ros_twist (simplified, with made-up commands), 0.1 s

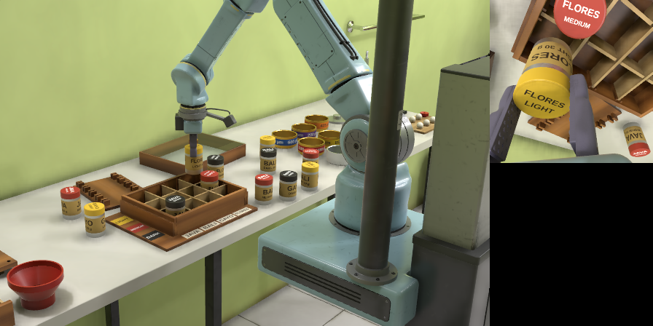R 554 25 889, 0 0 -100, -71 71 0, 43. Base. Camera -591 1124 1453, 62 -70 -35, -74 -67 1

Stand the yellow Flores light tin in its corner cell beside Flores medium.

twist: {linear: {x: 0.000, y: 0.001, z: -0.041}, angular: {x: 0.00, y: 0.00, z: 0.00}}
gripper: {position: 0.034}
cmd_vel: {linear: {x: 0.000, y: 0.000}, angular: {z: 0.00}}
